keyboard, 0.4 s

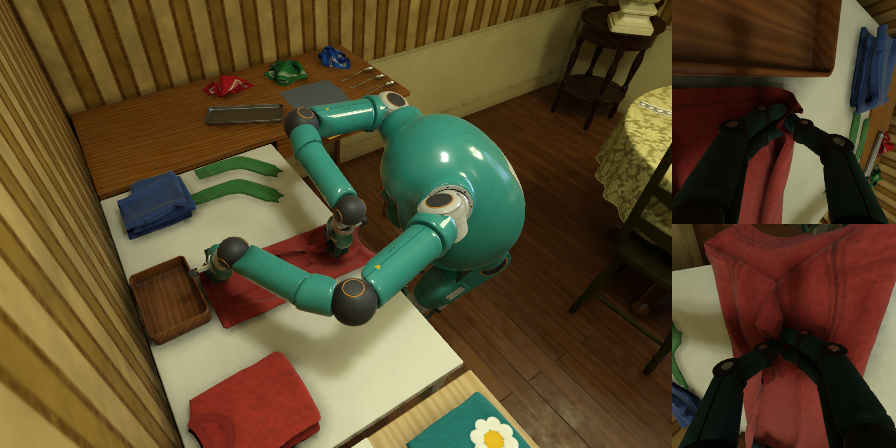R -17 921 832, -20 92 34, 48 40 -78, 0, tips 0 -9 145, 12 3 147, -12 4 146. L -339 913 748, -46 77 44, -36 -62 70, 0, tips 0 8 146, 12 -6 148, -12 -6 146. Base. Camera 958, 0 71 71, 100 1 0

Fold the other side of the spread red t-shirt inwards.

R> d4 r1 s6 L> d8 r1 s13 i5 j4
